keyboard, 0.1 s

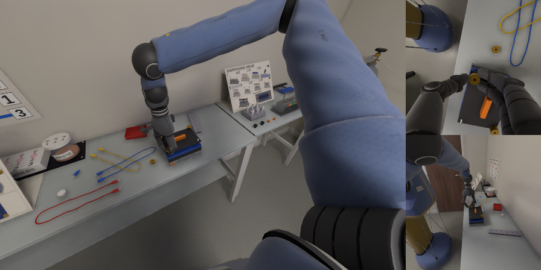R -152 471 446, 0 100 0, -65 0 76, 16, tips 0 -20 177, 15 18 178, -15 19 179. Base. Camera 591, 0 66 75, 100 0 0

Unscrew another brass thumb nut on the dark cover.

> s1 x16 index 0 4 0 middle 0 -2 0
